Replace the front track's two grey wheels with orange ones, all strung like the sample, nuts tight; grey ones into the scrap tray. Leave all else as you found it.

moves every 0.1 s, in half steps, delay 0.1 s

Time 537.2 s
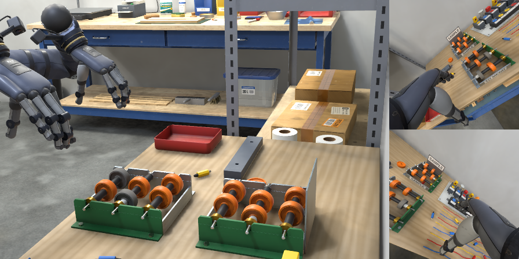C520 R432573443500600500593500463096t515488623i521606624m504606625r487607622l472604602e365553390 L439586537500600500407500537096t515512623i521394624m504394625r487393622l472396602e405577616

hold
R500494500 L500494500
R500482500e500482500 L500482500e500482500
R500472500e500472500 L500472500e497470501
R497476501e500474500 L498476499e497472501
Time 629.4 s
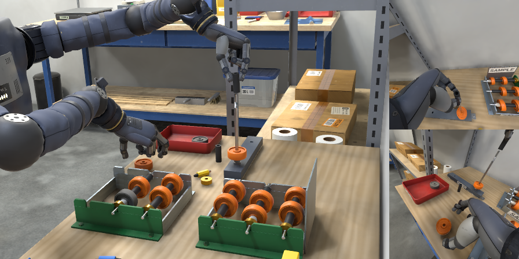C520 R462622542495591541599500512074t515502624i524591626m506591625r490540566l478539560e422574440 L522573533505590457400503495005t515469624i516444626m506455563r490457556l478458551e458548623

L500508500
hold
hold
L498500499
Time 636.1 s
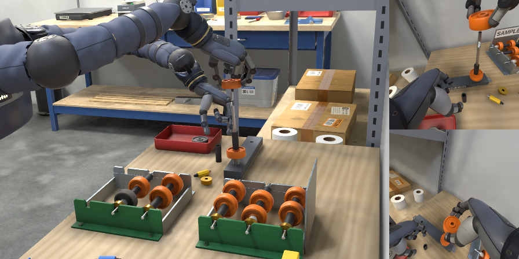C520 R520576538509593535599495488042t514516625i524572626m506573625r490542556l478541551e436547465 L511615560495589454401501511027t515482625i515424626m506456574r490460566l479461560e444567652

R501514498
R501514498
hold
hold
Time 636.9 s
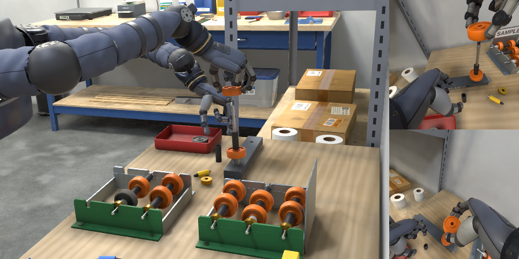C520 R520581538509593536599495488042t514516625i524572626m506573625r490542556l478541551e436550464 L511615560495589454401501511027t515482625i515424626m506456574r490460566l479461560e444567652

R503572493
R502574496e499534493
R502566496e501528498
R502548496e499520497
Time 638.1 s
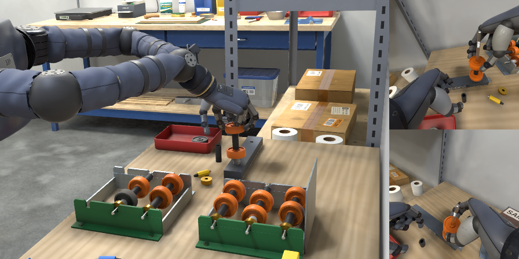C520 R521603536510592538599494488042t514516625i524572626m506573625r490542556l478541551e436561461 L511616560495589454401501511027t515482625i515425626m506456574r490460566l479461560e444568652

Rt500499500i500502500m500502500 L498548475t500495500i500508500e511518479
R499500493t500498500i500503500m500503500 L497538486t500495500i500508500e506512487
R495496472t500497500i500504500m500504500 L498522495t500495500i501508500e503506493
R488496447498500499500t500493500i500509500m500508500r500499502l500499501 Lt500495500i501508500
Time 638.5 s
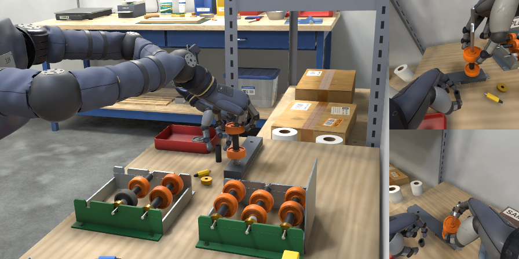C520 R521603535510592538599494488047t514514625i524575626m506576625r490542556l478541551e436561461 L511626555494589455401499512014t515475625i515435626m506456574r490460566l479461560e446571648

R475508437490496502500t501495500i500509500m500508500r501497503l501498505 Lt500495500i501508500
R459530443478492506500t501498500r500499506 L499498497t500495500i501508500
R442558468464486506500r500500504 Lt500494500i501508499
R432580490457484508500r500500503l500500502 Lt500496499i501506498
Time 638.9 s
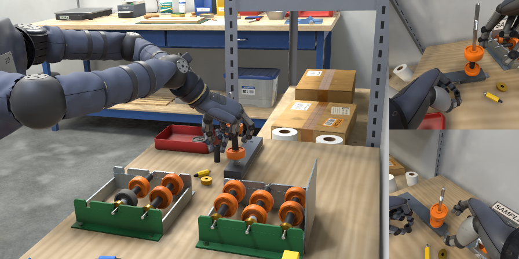C520 R514608521507596527600495493060t515509625i524584626m506584625r490540561l479539555e431560451 L511626554494589455401499512006t515470625i516443627m506456574r490460566l479461560e446572647

R440576498459486508500r500500502l500500502 Lt501492497i501509496m500500498r500500498l500499498
R455556498469488506500r500500502 Lt501487496i502512495m500500497r500500497l501500497
R475530498483494504500r500500502l500500502 L500500500t501486496m500500497r500500497l501500497
Rr500500502 L500496500t501487496m500500497r500500497l501500497
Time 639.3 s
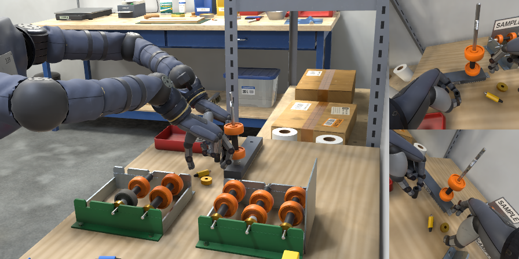C520 R502623520501600501600499504060t515509625i524584626m506584625r490540564l478539558e431562452 L511626555494589455401499511004t515470625i516445626m506456572r490460564l479461558e446572647

Rr500500502l500500502 L500480500m500500497r500500497
Rl501500501 L500460500t502488497m500500497r500500497l500500498
L502434496500498500500m500500497r500500497l500500498
L506412492498496499500
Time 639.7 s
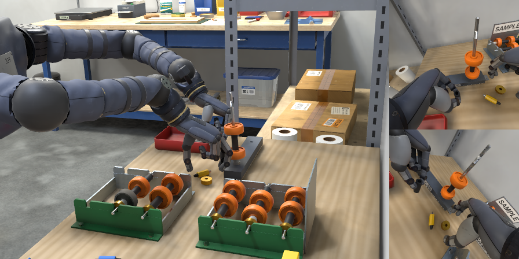C520 R502623520500600500600500504060t515509625i524584626m506584625r490540566l479539560e431562452 L511620555494589455401499511004t515469624i516444626m506456568r490460560l479461555e446570648

L510398487497494497500m500500497r500499497l500499498e510456491
Re503490503 L512394481497490497500
L515392480495488498500m500500497
L515390480495490498500m500499498r499499499l500499499
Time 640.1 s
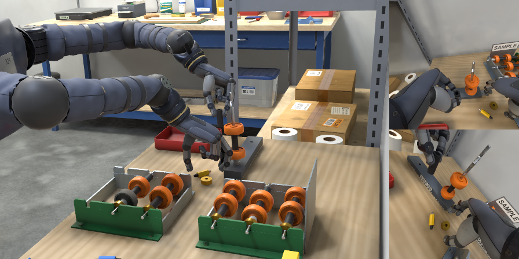C520 R502623520500600500600500504060t515509625i524584626m506584625r490540566l479539560e432561452 L513597551499588452400502505004t515469624i516444626m507456565r491459557l479460552e448561646

L515390480495490498500
L515396480495488498500e511452474
L512416483496492498500m500500499r500498499l500499499
L507440488498494499500
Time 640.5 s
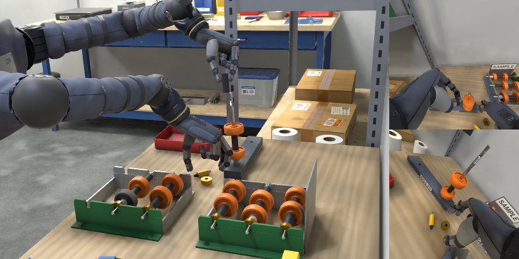C520 R502623520500600500600500504060t515509625i524584626m506584625r490540566l479539560e432561452 L517573547505586449400504497005t515469624i516444626m507455563r490459557l478459552e451552641

L504470495498496499500
hold
hold
L500500500
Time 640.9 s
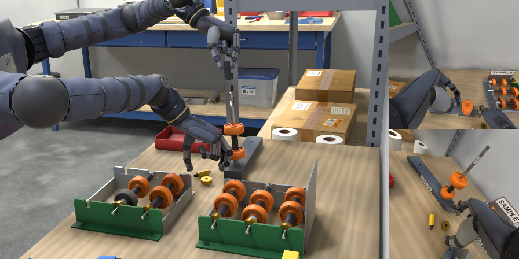C520 R502623520500600500600500504060t515509625i524584626m506584625r490540566l479539560e432561452 L518568546506585448400504495005t515469624i516444626m507455562r490457556l478458551e452549638

hold
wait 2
R499522502t500504500i500495500m500495500 L501504477503500497500
R499542502 L500508454504500495500
R500542500t500504500i500495500m500495500 L501514452506500496500
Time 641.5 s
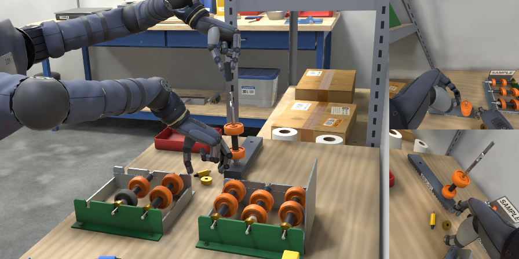C520 R501626520500600500600500504056t515511625i524582626m506582625r490540566l479539560e432562452 L518568543507586449400505495005t515469624i516444626m507455562r490457556l478458551e453548637

R501532498t500504500i500495500m500495500 L502518466
R497518501t500504500i500495500m500495500 L501518483501500498500
Rt500504500i500494500m500495500 L499518497t503488496
Rt500504500i500494500m500495500 L499516502
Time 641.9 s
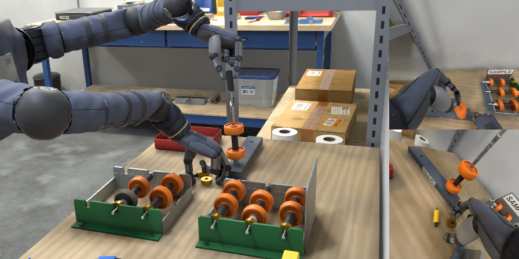C520 R501632520500600500600500504045t515515625i524575626m506575625r490540566l479539560e432566453 L519572536509587451400507495005t515469624i516444626m507455562r490457556l478458551e455549631

R501500498499500502500t500505500i500494500m500495500 L502516501
R501500498t500505500i500494500m500495500
Rt500505500i500494500m500495500
Rt500505500i500494500m500495500
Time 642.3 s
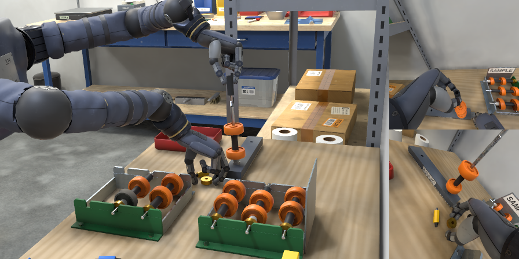C520 R502632520500600500600500504032t515521625i524568626m506569625r490540566l479539560e432566453 L519575537509587451400507495005t516469624i516444626m507455562r490457556l478458551e456551631

Rt500505500i500494500m500495500
Rt500506500i500494500m500495500
Rt500506500m500495500
Rt500501499i499499499m500495499
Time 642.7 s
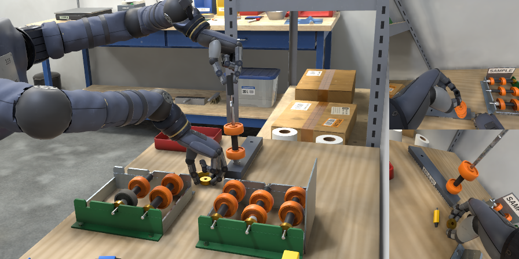C520 R502632520500600500600500504022t515525625i525562626m506563626r490540566l479539560e432566453 L519575537509587451400507495005t516469624i516444626m507455562r490457556l478458551e455551631

Rt501506499i499496499m500499499
Rt501511497i499494498m500498498r500501498l500500499
R500496500t501515496i499492498m500496498r500500497l500500497 Lt500488497
R500478500m500495498r500500497
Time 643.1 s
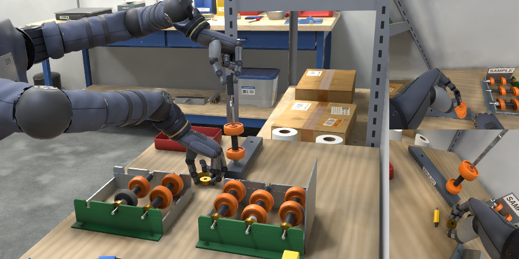C520 R501632520500600500600500504021t515526625i524562626m506562625r490540565l479539559e432566453 L519575537509587451400507495005t516469624i516444626m507455562r490457556l478458551e455551631

R501452498500498500500r500500497l501500497
R505424493500492500500i498491497m500494498r500500497e495456487
R512402488500486500500r500500497l501501498e491446485
R519390478500478500500t502513497r500500497l500500498e485444478
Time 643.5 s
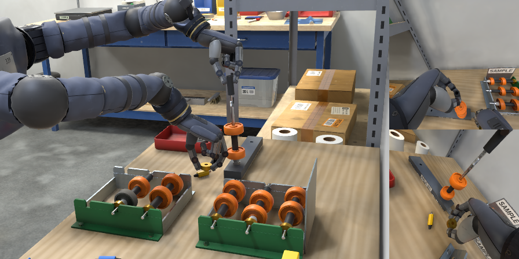C520 R502619519500600500600500508020t514527624i524562626m506562625r490540561l479539555e431561452 L519574537509587451400507495005t515469624i516444626m507455562r490457556l478458551e455550631

R524386471500472500500
R529382469500468500500r500501497l500500498
R527384468500468500500
R527384468500468500500
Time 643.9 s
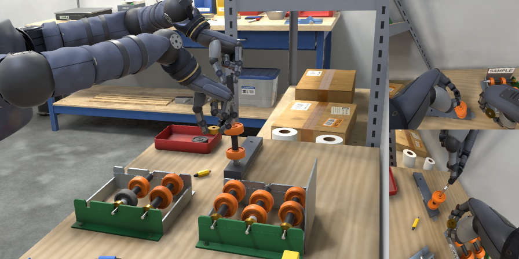C520 R508594512500600500596500529020t515527624i524561626m506562625r490541558l479540553e429550448 L519575537509587451400507495005t515469624i516444626m507455562r490457556l478458551e455551631

R526388470500468500500r499501499l500501499e500464511
R521410477500474500500e505468518
R514434482500482500500e503480514
R507466490500490500500r500502499l500501499e502490510
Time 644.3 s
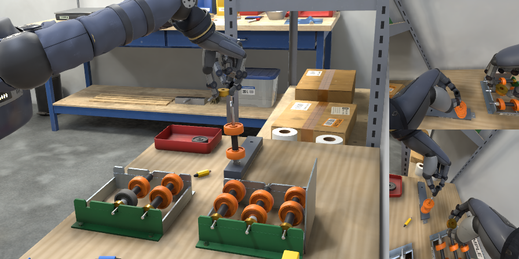C520 R513572507500600500588500548020t515527624i524561626m506562625r490541557l478541552e429542450 L519575537509587451400507495005t515469624i516444626m507455562r490457556l478458551e456550631

R503490497
hold
hold
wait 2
L501522498502500501500
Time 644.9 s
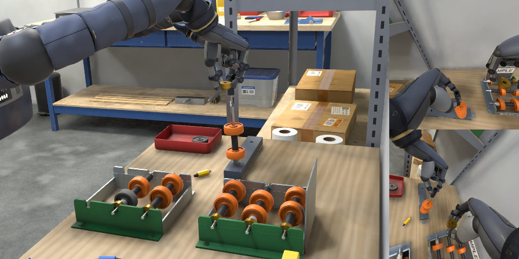C520 R514569506500600500586500551020t515527624i524561626m506562625r490543556l478542551e429541451 L519575537509587451400507495005t515469624i516444626m507455562r490457556l478458551e455551631

L503548497503500503500
L506570496e504526495
L507578499e503530499
L503562499e502528501
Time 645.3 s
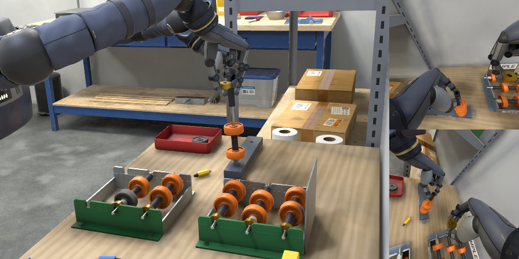C520 R514569506500600500586500551020t515527624i524561626m506562625r490543556l478542551e429541451 L519584536507588453400506495005t515469624i516444626m507455562r490457556l478458551e456554630

L500536500e502518501
L500516500e502508501
hold
hold
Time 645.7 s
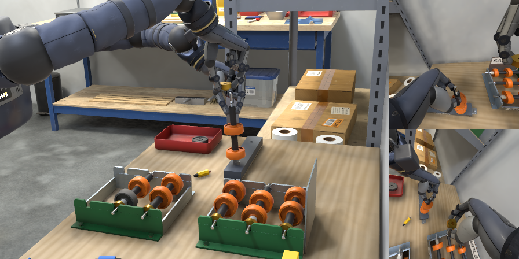C520 R514569506500600500586500551020t515527624i524561626m506562625r490543556l478542551e429541451 L520594536507588452400505495005t515469624i516444626m507455562r490457556l478458551e456559631

hold
hold
hold
Lt502491498i501509497
L500502500t500497499i500503499
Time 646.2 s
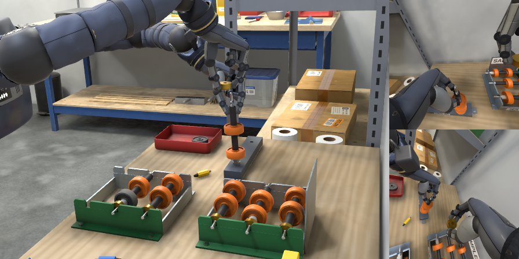C520 R514569506500600500586500551020t515527624i524561626m506562625r490543556l478542551e429541451 L520594536507588452400506495005t515469624i516444626m507455562r490457556l478458551e456559631

Lt500501500i500499500
L498500505t500502500i500498500
L497492527t500503500i500497500
L496490549496498500500t500504500i500496500
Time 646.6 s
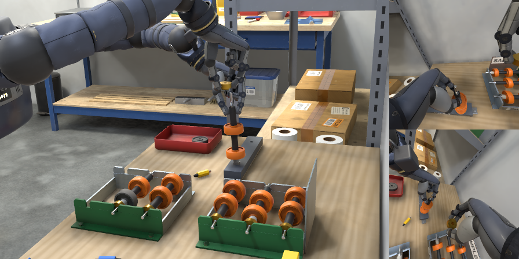C520 R514569506500600500586500551020t515527624i524561626m506562625r490543556l478542551e429541451 L520594537507588452400506495008t515471624i516442626m507455562r490457556l478458551e456559631

L488496558482494496500t500506500i499489500m500501505r500502504l500502504
L477508558466490492500t500503500m500501504r500501504l500501503
L470516548458488490500t500499500m500501508r500502507l501502505
L469518537455486489500t500498500i500498499l500500503
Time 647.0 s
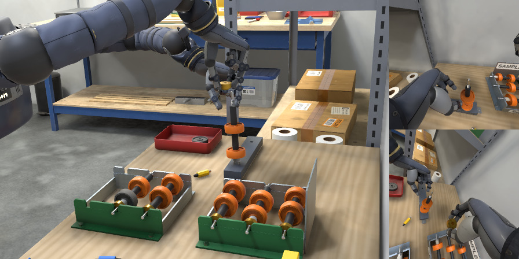C520 R514569506500600500586500551020t515527624i524561626m506562625r490543556l478542551e429541451 L517594549514578439401508488017t515476624i515432626m507456567r490459560l478459554e449563645

L471520531455486489500m500499504r500501505l500500503e447554556
L472522529456488490500m500500502r500500502l500500502e447556547
L474518524464490493500m500500502r500500502e455552533
L482512516472492494500l501500501e467538520
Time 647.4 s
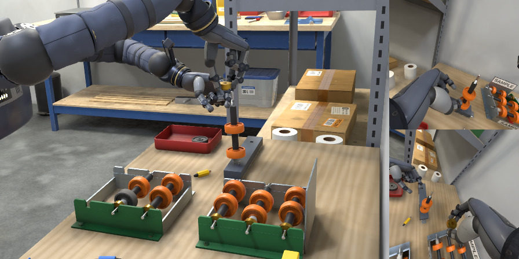C520 R514569506500600500586500551020t515527624i524561626m506562625r490543556l478542551e429541451 L511597555526552419404510475016t515475624i515431625m507457572r490460565l478460558e437575657

L492506508485496495500m500500502l501500501e483520508
Le495508502
L500500500l500501501
hold
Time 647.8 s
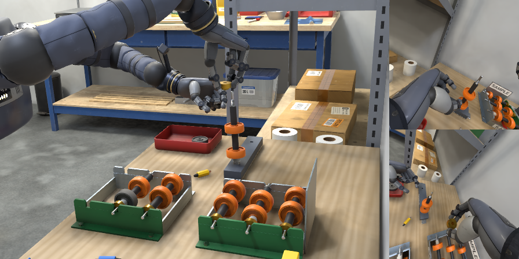C520 R514569506500600500586500551020t515527624i524561626m506562625r490543556l478542551e429541451 L509598556530543415405510472016t515475624i515431625m507457574r490460566l479460559e432581660

hold
Lt500504501i500495502m499500504
Lt499515502i501484503m499496521
Lt500528501i505472501m498473543
Lt500531498i505474498m499451543
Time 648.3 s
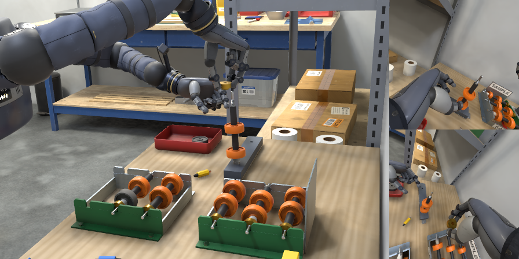C520 R514569506500600500586500551020t515527624i524561626m506562625r490543556l478542551e429541451 L509598556530544415405510472033t515485626i516419628m506456590r490460566l479461559e432581660

Lt500522496i507481496m500451525
Lt500511497m502466505
Lm502481500
hold
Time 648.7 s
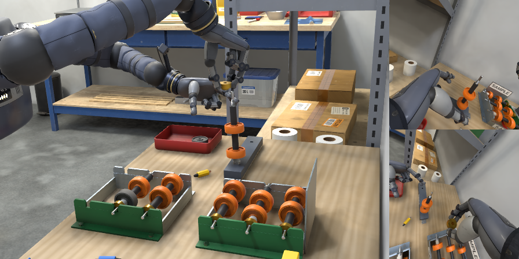C520 R514569506500600500586500551020t515527624i524561626m506562625r490543556l478542551e429541451 L509598556530544415405510472096t515512623i523396625m505400625r490460566l479461559e432581660

hold
hold
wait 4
L508504482482494496500t500489501i500506500m500506500
L515506461465490491500t500483501i500512500m500512500
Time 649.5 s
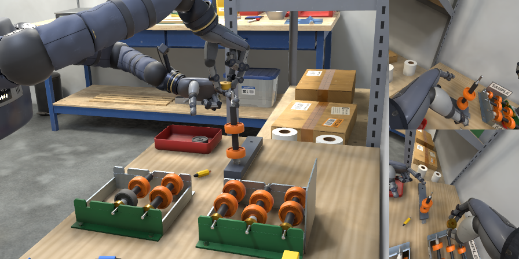C520 R514569506500600500586500551020t515527624i524561626m506562625r490543556l478542551e429541451 L510597556531542415405510471096t515512623i524395625m507394625r490460566l479461559e432581660

L519510452458488490500t500485501i500513500m500512500e492614440
L522510451458486490500t500487500i500512500m500512500e478632421
L520510454466488492500t500486500i500513500m500512500e474618414
Rt503513497i499492498 L518506458476492494500t500487500i500513500m500512500e479590419
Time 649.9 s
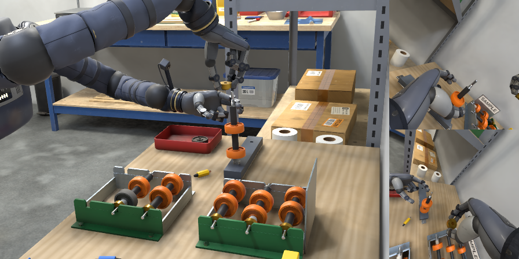C520 R514569506500600500586500551020t515527624i524561626m506562625r490543556l478542551e429541451 L514599545540513409409506460066t515492624i524413625m507410625r490460566l479461559e431603647

L517502462486496496500t500489500i500512500m500512500e489560430
L515504465t500491500i500511500m500512500e497538442
L514502467t500498500i500505500m500511500e502524451
L513500471499498502500t500498500i500504500m500505500
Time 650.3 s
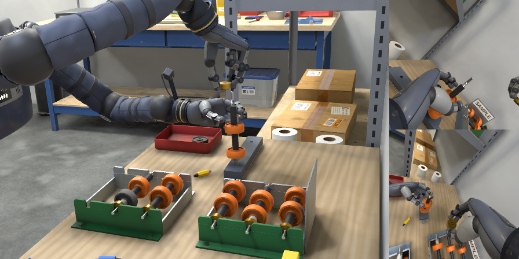C520 R514569506500600500586500551020t516526624i525561626m506562625r490543556l478542551e429541451 L518599537543504410410505457036t515478624i524429625m507426625r490460566l479461559e428617632

L508500482t500500499i500501500m499500500
L502500495500500500500t500495499i500503499m500501499r500500499l500500499
Lt500499500i500501500m500501500r499500500l501500500
Lt500496500i500502500m500503500r500500499l500500499
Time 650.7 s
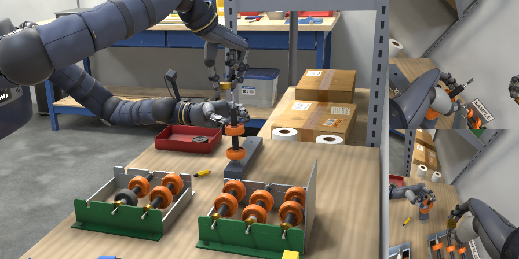C520 R514569506500600500586500551020t516526624i525561626m506562625r490543556l478542551e429541451 L520599534543504410410505457030t515475624i524431625m506429625r490460566l478461559e429619627

Lt501493499i499504500m500505499r500500497l500500498
Rt500513497 Lt500499500i500500501m500501500r501500500l500500501
Lt500500501i500502501m500503501r500500501
L501500498501500503500t499499501i500504500m500503501r500500502
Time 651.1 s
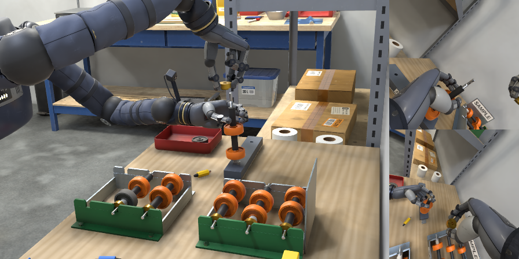C520 R514569506500600500586500551020t515526624i525561626m506562625r490543556l478542551e429541451 L520599534543504410410504457025t515472624i523433626m506432625r490460565l478461559e429619627

L503498497503500503500i500507499m500505500
L503498499t500495500i500506500m500506500
Lt500495500i500505500m500505500
Lt500496500i500505500m500505500
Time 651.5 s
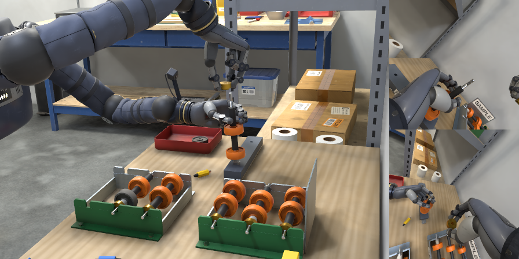C520 R514569506500600500586500551020t515526624i525561626m506562625r490543556l478542551e429541451 L520599533543506410410504457015t515469624i523440626m506439626r490460566l479461560e431618627

Lt500496500i500506500m500505500
Lt500496500i500505500m500505500
Lt500495500i500506500m500505500
Lt500495500m500505500
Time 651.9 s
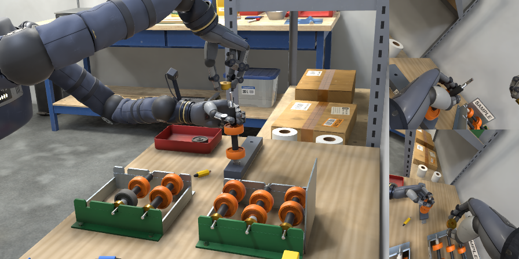C520 R514569506500600500586500551020t515526624i525561626m506562625r490543556l478542551e429541451 L520599534543506410410504457004t515464625i524446626m506445626r490460566l479461560e431618627

Lt501492497i499506497m500504498l500500499
Lt503474489i496514493m499510494r500500498l500500498
Rt503513497 L499500502t506461478i494520489m498516489r500500497l501500497
L500502511491500500500t506461476i494521488m498517488r500500497l501499497
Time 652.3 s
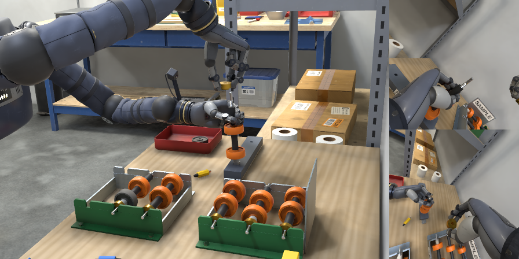C520 R514569506500600500586500551020t515526624i525561626m506562625r490543556l478542551e429541451 L520599534543506410410504457000t516459623i524449625m506450624r490460564l478461558e431618627

L498502519483500499500t505463477i494521489r500500497e468528493
L494502519486500498500t505465478m498515490r500500497l501499498e468528493
L492502523494500499500r500500497l500500498e476518500
L491500525i494522488r500499497l500500498e483510510
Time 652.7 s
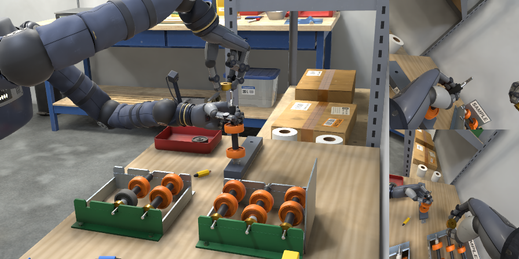C520 R514569505500600500586500551020t516526625i525561626m506561625r490543556l478542551e429541451 L520599535543498410410500457000t516457622i524448625m506451623r490459560l479460555e427622626

L490500528t505464477i494522489l500500498e486504516
R496494509 L489500530e486502518
Lr499499498l500499498e486502516
R495494511
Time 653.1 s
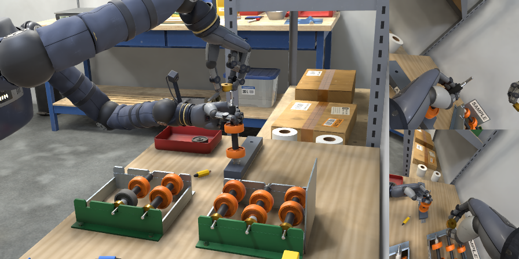C520 R514570504499600500586500551020t516526625i525561626m506561625r490543556l478542551e429541451 L520599535542498409409500458000t516457622i524447625m506451623r490458558l479460553e426622626

Rt501513497
hold
hold
R499494543496484498500
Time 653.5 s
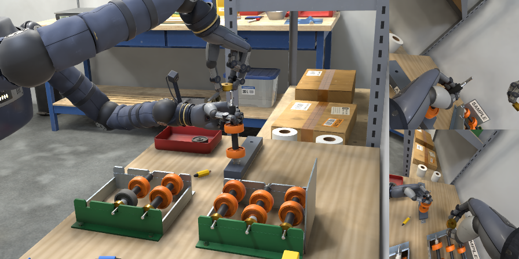C520 R515570505499600500586500551020t515526625i525561626m506561625r490543556l478542551e429541451 L520599535542498409409500458000t516457622i524447625m506451623r490458557l478459552e425623626

R504494580493468497500 L492500529
R508496612488458497500
R510496627488452497500
R510500627488452497500e532494627 L491500531
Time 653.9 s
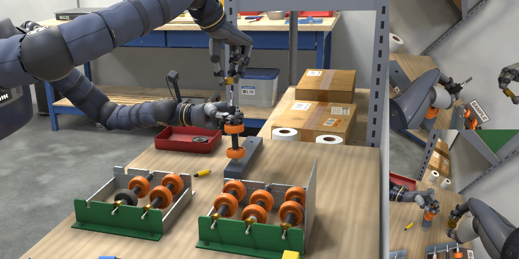C520 R517570522501600495570503571020t515526625i525561626m506561625r490543556l478542551e434541463 L520599535542498409409500458000t516457622i524447625m506451623r490458556l478459552e425623626

R508504612490456498500e517486630
R504512571493472497500e508494582
R499520528
R498516505
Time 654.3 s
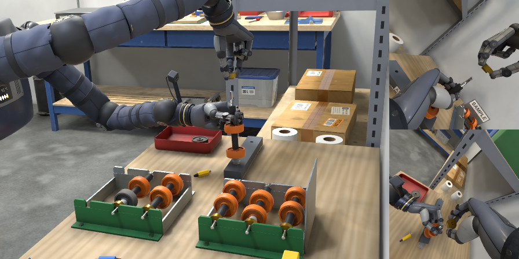C520 R519572540505599490549507587020t515526625i525561626m506561625r490543556l478542551e439540488 L520599535542498409409500458000t516457622i524447626m506451623r490458556l478459552e426623625

hold
hold
hold
R495494507
